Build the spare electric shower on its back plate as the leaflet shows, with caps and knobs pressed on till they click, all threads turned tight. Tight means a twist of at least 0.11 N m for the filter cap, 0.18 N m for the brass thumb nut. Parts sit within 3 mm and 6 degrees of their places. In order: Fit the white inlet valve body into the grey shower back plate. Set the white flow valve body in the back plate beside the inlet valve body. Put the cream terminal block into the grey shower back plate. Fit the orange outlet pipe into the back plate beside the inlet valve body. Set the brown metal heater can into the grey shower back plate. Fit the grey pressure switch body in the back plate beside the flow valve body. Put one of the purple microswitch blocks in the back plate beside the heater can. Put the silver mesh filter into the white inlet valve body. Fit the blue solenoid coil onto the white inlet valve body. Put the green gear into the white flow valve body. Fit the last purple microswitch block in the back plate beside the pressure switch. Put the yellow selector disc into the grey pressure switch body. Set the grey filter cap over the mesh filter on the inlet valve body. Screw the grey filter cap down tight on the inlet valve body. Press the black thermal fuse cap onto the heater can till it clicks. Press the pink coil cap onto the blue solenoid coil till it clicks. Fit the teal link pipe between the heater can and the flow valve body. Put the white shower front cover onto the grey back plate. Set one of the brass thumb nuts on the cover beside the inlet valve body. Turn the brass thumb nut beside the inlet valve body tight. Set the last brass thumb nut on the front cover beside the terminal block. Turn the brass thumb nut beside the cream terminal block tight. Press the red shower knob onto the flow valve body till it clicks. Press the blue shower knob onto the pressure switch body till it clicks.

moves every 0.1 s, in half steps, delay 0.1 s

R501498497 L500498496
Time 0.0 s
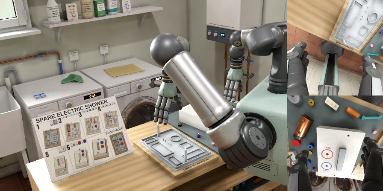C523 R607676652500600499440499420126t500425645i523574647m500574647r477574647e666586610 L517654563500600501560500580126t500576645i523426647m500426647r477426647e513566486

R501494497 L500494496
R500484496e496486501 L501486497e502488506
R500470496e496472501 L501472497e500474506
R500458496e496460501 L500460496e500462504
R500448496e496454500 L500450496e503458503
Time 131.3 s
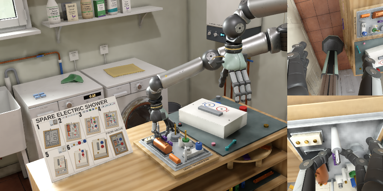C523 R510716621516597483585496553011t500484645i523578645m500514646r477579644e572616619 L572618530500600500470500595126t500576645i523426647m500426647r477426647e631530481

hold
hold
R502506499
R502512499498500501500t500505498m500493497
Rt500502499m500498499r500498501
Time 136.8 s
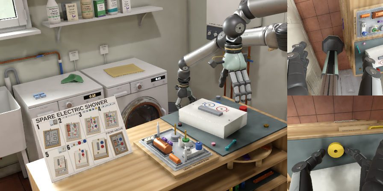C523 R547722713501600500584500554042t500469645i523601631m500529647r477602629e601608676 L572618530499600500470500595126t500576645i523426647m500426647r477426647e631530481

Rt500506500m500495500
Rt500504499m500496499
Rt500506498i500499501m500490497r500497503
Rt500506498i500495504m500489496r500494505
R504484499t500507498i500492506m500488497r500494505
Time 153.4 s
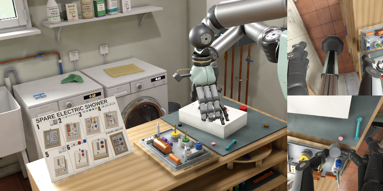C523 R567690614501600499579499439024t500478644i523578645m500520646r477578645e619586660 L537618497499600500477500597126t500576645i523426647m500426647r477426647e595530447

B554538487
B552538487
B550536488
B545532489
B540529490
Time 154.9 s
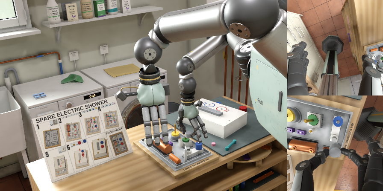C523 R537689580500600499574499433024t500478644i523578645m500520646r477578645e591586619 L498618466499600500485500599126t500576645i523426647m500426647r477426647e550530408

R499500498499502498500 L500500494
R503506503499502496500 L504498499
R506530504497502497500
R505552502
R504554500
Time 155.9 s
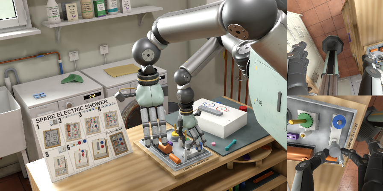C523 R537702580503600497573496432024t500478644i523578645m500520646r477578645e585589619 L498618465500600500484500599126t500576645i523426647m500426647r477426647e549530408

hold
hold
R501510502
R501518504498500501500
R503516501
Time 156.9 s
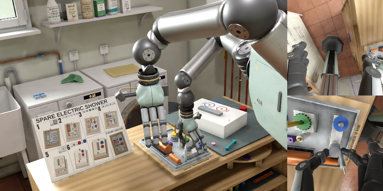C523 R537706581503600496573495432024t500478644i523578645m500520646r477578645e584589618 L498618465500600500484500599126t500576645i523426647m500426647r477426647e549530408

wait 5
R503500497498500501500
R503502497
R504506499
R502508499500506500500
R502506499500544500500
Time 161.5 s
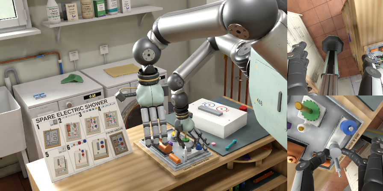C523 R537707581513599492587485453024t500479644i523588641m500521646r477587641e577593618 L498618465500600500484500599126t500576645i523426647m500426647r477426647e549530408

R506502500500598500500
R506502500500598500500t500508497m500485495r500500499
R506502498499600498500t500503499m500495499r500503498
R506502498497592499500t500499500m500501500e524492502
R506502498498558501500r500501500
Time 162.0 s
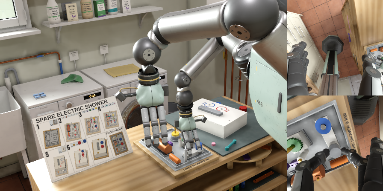C523 R537707581504599485524485404025t500478644i523587641m500521646r477585642e585588618 L498618465499600500484500599126t500576645i523426647m500426647r477426647e550531408

R504502499500522500500t500499500r500501500
R504500499t500499500m500501500
Rt500497500m500503500
Rt500497500
Rm500502500
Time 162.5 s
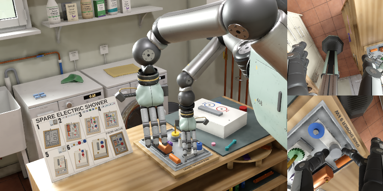C523 R537708581501599484498484401029t500476644i523587641m500524646r477587641e588588619 L498618465500600500484500599126t500576645i523426647m500426647r477426647e549530408

R502498499501492502500t500498500i500507495r500505497
R501494497501458502500t500498500i500511492r500511492
R499492498501422502500i500511492m500501500
R499494498501406502500t500498501i500508494r500507494
R499498498500404500500i500505495r500504496
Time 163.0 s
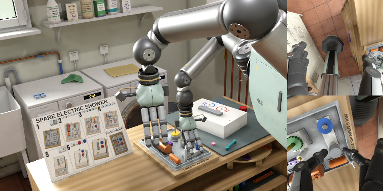C523 R537707581505599486537485409035t500473644i523597634m500526646r477596635e586588619 L498618465499600500484500599126t500576645i523426647m500426647r477426647e549530408

R499498498500402500500i500504496r500506495
R500498496500400500500
R502498495500402500500i500502498
R503498497500402500500r500501499
R502498495500400500500
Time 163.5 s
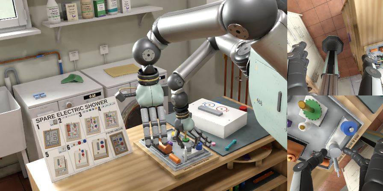C523 R537707581515599495596484475037t500472645i523597634m500526646r477603629e578592618 L498618465500600500484500599126t500576645i523426647m500426647r477426647e549530408

R500498496501404502500i500505495
R500498496501402502500i500506495r500502498
R503498497502410499500t500502500m500499500r500502498
R505498496502442499500t500505500m500496500
R504498499500480500500t500505500
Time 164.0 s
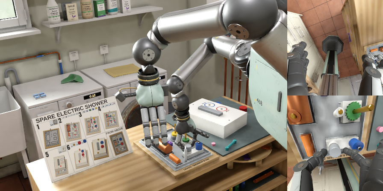C523 R537707581513599508581485557036t500472645i523601631m500526646r477601631e573596617 L498618465500600500484500599126t500576645i523426647m500426647r477426647e549530408

Rt500505500m500496500
Rt500504500m500496500
Rt500502499m500497499r500502498
Rt500506498i500498502m500491497r500499500
Rt500511496i500495505m500485494r500497503
Rt500512496i500492507m500483494r500494505
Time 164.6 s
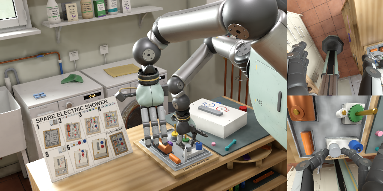C523 R537707581513599508579485560026t500477645i523602629m500521646r477599632e573596617 L498618465500600500484500599126t500576645i523426647m500426647r477426647e549530408

R501500497500506500500t500513496i500493506m500482494r500494504
R502504499500518500500t500512496i500494505r500494504
R502502499501556502500i500494505r500495503
R503500501501594502500r500493504
R503502501500612500500
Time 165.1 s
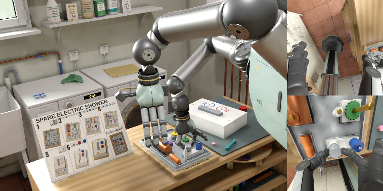C523 R537707581514599505589485543023t500479644i523593637m500520646r477591638e573595617 L498618465500600500484500599126t500576645i523426647m500426647r477426647e549530408

R503502501499616498500i500498501r500493504
R503500501500618500500r500493503e525490505 Le498502507
R504502500500618500500
R504502500500616500500r500495502
R504500500500618500500t500508498i500503498m500486496r500498501
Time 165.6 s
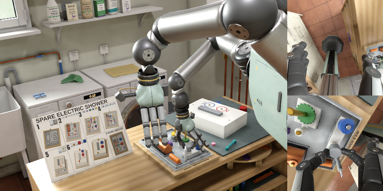C523 R537708581512599491581485443023t500479644i523585643m500520646r477581644e580592618 L498618465500600500484500599126t500576645i523426647m500426647r477426647e549530408

R506502498500616500500t500503499i500502499m500495499r500501500
R506502498500608500500t500499500i500501499m500501500r500502499
R504502499500568500500r500502499
R504502499500526500500t500499500
Rt500499500i500498501m500501500e507508502
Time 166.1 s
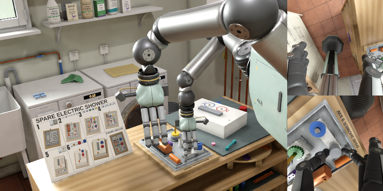C523 R537708581500599485501485401027t500478644i523584643m500522646r477581644e587587619 L498618465500600500484500599126t500576645i523426647m500426647r477426647e550530408

R501498497t500496500i500500501m500503500r500503499
R501496497t500496500
Ri500502499m500502500r500504498
Rt500497500i500508495r500510494
Ri500513491m500501500r500513491
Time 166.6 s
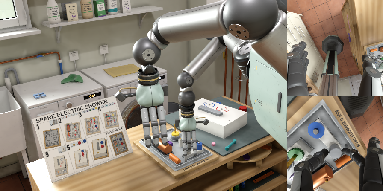C523 R537708581500599485499485401033t500474644i523584643m500525646r477584642e588588619 L498618465500600500484500599126t500576645i523426647m500426647r477426647e550530408

R502496499500478500500i500510493r500513491
R500494500500440500500i500512491r500510492
R499494498501412502500r500507494
R499496496500404500500
R499496496500404500500i500504496r500503498
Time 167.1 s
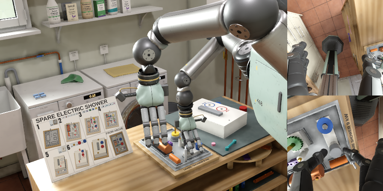C523 R537707581504599485528485405036t500472644i523597634m500526646r477599632e585589619 L498618465500600500484500599126t500576645i523426647m500426647r477426647e550530408

R501498497500402500500
R503498497500402500500
R500498496500402500500i500501499
R500498496500404500500
R503498497501404502500
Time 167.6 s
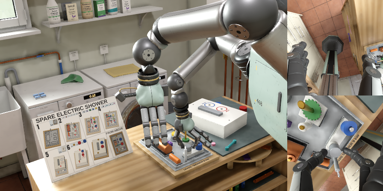C523 R537707581515599495595484473036t500472644i523602629m500526646r477603629e577593618 L498618465500600500484500599126t500576645i523426647m500426647r477426647e550530408

R503498497500402500500
R503498497502402499500
R502498495501426502500t500502501m500498501
R503498497500466500500t500504501m500496501
hold
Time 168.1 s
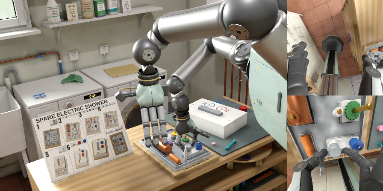C523 R537707581513599507583485554035t500473644i523603629m500526646r477603629e573596617 L498618465500600500484500599126t500576645i523426647m500426647r477426647e550530408

Rt500505500m500495500
Rt500503499m500495499
R502498499501500502500t500507498i500497503m500489497r500498502
Rt500511496i500494505m500483494r500495504
Rt500513495i500494505m500480492r500492506
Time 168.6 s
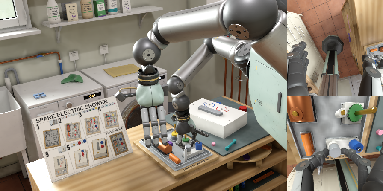C523 R537707581513599508581485557025t500477645i523602630m500520647r477602630e573596617 L498618465500600500484500599126t500576645i523426647m500426647r477426647e550530408

R501500497500504500500i500494505r500493505
R501502497500508500500t500513496i500494505r500494505
R502502499500534500500i500493505r500493504
R502502499500576500500i500493505m500481493r500493504
R503502501500604500500i500493504r500493504
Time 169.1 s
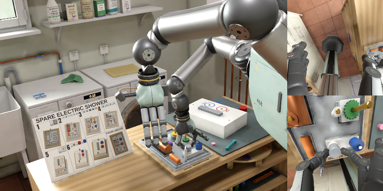C523 R537708581514599505590485541023t500479644i523592638m500520646r477591638e573596617 L498618465500600500484500599126t500576645i523426647m500426647r477426647e550530408

R503502501500614500500i500493504r500493504
R503502501500618500500i500494504r500493504
R503502501500616500500i500494503r500493504
R504502500500616500500r500494503e532486505 Le498500505
R504502500500616500500
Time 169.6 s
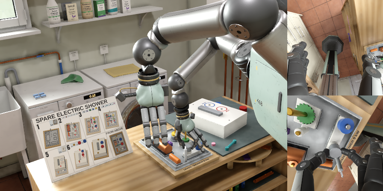C523 R537708581512599491580485442023t500479644i523583643m500520646r477581644e578592618 L498618465500600500484500599126t500576645i523426647m500426647r477426647e550530408

R504502500498616501500t500506498i500501500m500490497r500499500
R506502500498618501500t500499500i500503499m500499500r500503499
R506502498500592500500m500501500
R504502499500546500500t500499500
Rt500499500
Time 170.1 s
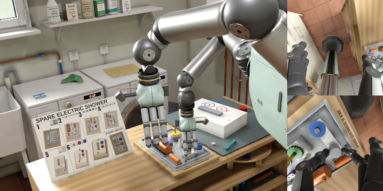C523 R537708581500599485501485401027t500478644i523583643m500522647r477582644e587587619 L498618465500600500484500599126t500576645i523426647m500426647r477426647e550530408

R503498497500502500500t500499500m500501500
R503498497t500495500m500503500
Rm500504500
Ri500501499m500503500r500501499
R502496499500478500500i500510494r500510494
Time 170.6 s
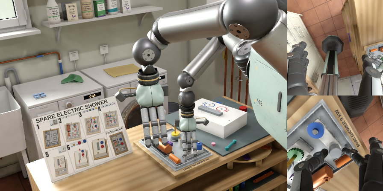C523 R537708581500599484499484401034t500474644i523584643m500525647r477582644e587587619 L498618465500600500484500599126t500576645i523426647m500426647r477426647e550530408

R502492499500440500500i500512492r500515490
R500492500500412500500i500514490r500516489
R499496498500404500500t500499501i500509492r500512491
R499498498500404500500i500509493r500508494
R500498496502404499500
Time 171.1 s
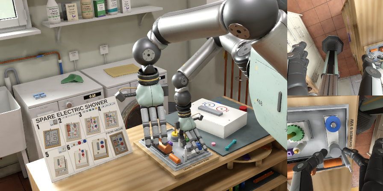C523 R537707581508599486553484417036t500472644i523595636m500526647r477598633e583589618 L498618465500600500484500599126t500576645i523426647m500426647r477426647e550530408

R500498496503402501500r500502498
R500498496501402502500
R503498497500402500500i500504497
R503498497500402500500r500503497
R502498495500404500500i500502498
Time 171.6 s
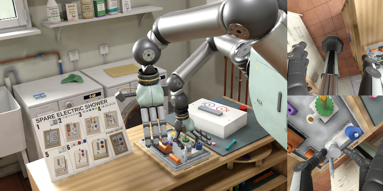C523 R537707581515599499599485500037t500472645i523601630m500526647r477599632e576594617 L498618465500600500484500599126t500576645i523426647m500426647r477426647e550530408

R503498497502406499500r500504496
R503498497500426500500t500504500m500496500r500503497
R503498497500464500500t500506500m500495500
Rm500495500
R502498499t500501500m500499500r500503497
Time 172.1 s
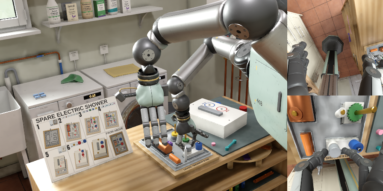C523 R537707581513599508581485557032t500474645i523603629m500524647r477600632e573596617 L498618465500600500484500599126t500576645i523426647m500426647r477426647e550530408

Rt500505499i500498501m500493498r500502498
Rt500509497i500494505m500486495r500499500
Rt500514495i500494505m500480492r500496503
Ri500494505m500482493r500495504
R504498499500504500500i500494505m500481493r500496503
R504502499500508500500t500513496i500493505r500497502
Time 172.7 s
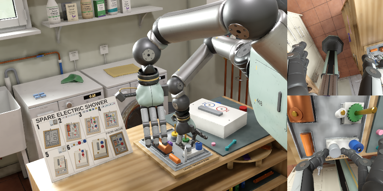C523 R537707581513599508581485557025t500478645i523597634m500520646r477593637e573596617 L498618465500600500484500599126t500576645i523426647m500426647r477426647e550530408

R502504499500534500500i500493504
R502502499500576500500i500493504
R503502501500604500500t500512496i500493504r500501499
R503502501500612500500i500493504
R503502501500616500500i500493504
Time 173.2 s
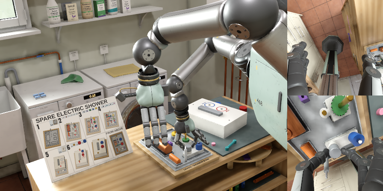C523 R537708581515599501598485511024t500478644i523587640m500520646r477587642e574595617 L498618465500600500484500599126t500576645i523426647m500426647r477426647e550530408

R504502500500618500500i500493504r500503498e527490505 Le497502503
R504502499500616500500
R504502499500618500500
R504502500500616500500t500506498i500500499m500490497r500502499
R504502499500616500500t500499500i500502499m500499500r500499500
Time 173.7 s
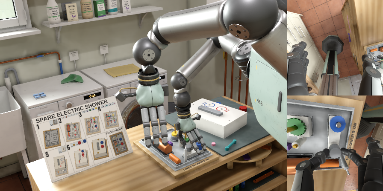C523 R537708581508599487557485419024t500478644i523578645m500520646r477585642e582590618 L498618465500600500484500599126t500576645i523426647m500426647r477426647e549530408

R504502499500592500500m500501500r500499500
R504502499498544501500t500499500r500499500
Rt500499500r500501500
Rt500498500i500502499m500501500r500502499
R501498497t500496500i500503498m500503500r500503499
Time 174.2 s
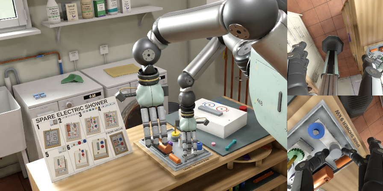C523 R537708581500599484499484401028t500477644i523581644m500523646r477584643e587587619 L498618465500600500484500599126t500576645i523426647m500426647r477426647e549530408

Rm500503500r500501500
Ri500504498r500503499
R501494497502478499500i500511493r500509494
R501492497502438499500t500499500i500515491r500507495
R499492498502410499500i500513491r500509494
R499494498500402500500i500510492r500508494
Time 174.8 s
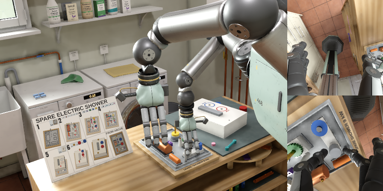C523 R537708581503599485520485403035t500473644i523591638m500526646r477592638e585588618 L498618465499600500484500599126t500576645i523426647m500426647r477426647e549530408

R499496498500402500500i500506495r500507494
R501498497500402500500m500501500r500504497
R500498496500400500500r500504496
R500498496500402500500i500501499
R502498495500400500500r500503497
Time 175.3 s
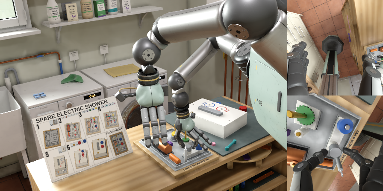C523 R537707581514599493589485457036t500473644i523602630m500526646r477599632e578592618 L498618465500600500484500599126t500576645i523426647m500426647r477426647e550530408

R503498497501400502500
R503498497501402502500
R503498497503402501500
R503498497502424499500t500502500m500497500
R503498497500462500500t500504500m500495500
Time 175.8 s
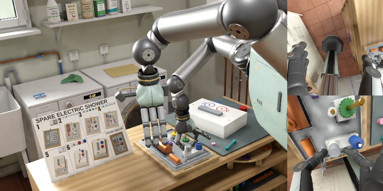C523 R537707581513599506588486546036t500473644i523603629m500527646r477602630e574595617 L498618465500600500484500599126t500576645i523426647m500426647r477426647e550530408

hold
R502498499500500500500t500504500m500495500
Rt500504500
Rt500502500i500499501m500495499
Rt500507498i500495505m500488496r500496504
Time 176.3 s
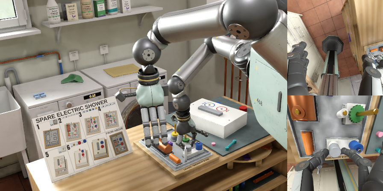C523 R537707581512599508578486560028t500476644i523603629m500522647r477602630e573596617 L498618465500600500484500599126t500576645i523426647m500426647r477426647e550530408

Rt500511496i500494505m500481492r500494505
R504500499500504500500i500494505m500482493
R502504499500508500500t500512496i500494505m500481493r500494505
R502504499500536500500i500494505r500494505
R502502499500578500500i500493505r500493505
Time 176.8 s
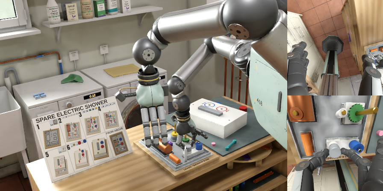C523 R537708581512599507582486556024t500478644i523596635m500520646r477596635e573596617 L498618465500600500484500599126t500576645i523426647m500426647r477426647e550530408

R503502501500606500500
R503502501500616500500
R503502501500620500500i500496502r500496503
R503502501500616500500i500495503r500495503e525490505 Le498502505
R503502501500618500500
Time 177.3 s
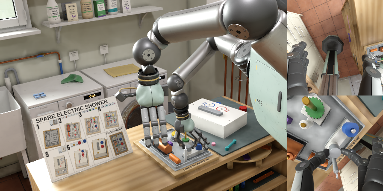C523 R537708581514599495595485472023t500479644i523589640m500520646r477589640e576593617 L498618465500600500484500599126t500576645i523426647m500426647r477426647e549530408

R504502500500618500500i500495503r500499500
R504502500500618500500t500506498i500499501m500490497r500502499
R504502499500618500500t500499500i500502499m500499500
R504502499500594500500i500503498m500501500
R504502499500544500500t500499500e516500503
